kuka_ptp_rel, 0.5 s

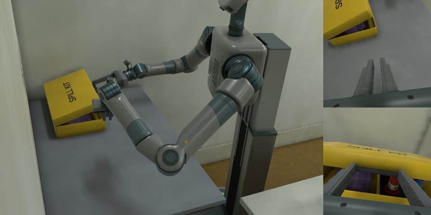R joints 4 51 -16 114 -164 24 34, 672 -360 158, 94 25 -24, 26 -96 1, 100. L joints 51 31 -40 106 -100 88 154, 609 71 220, 8 -61 -79, -99 -13 0, 16. Torso joints 763. Base. Camera 562 1431 1045, -12 -86 -49, -99 12 4

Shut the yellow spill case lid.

R: PTP_REL {A1 -4.03, A2 -5.73, A3 3.25, A4 -4.53, A5 -0.20, A6 -8.00, A7 -6.39}
R: GRIP(94.7)
L: PTP_REL {A1 -0.05, A2 -0.01, A3 -0.02, A4 -0.08, A5 -0.03, A6 -0.05, A7 -0.10}
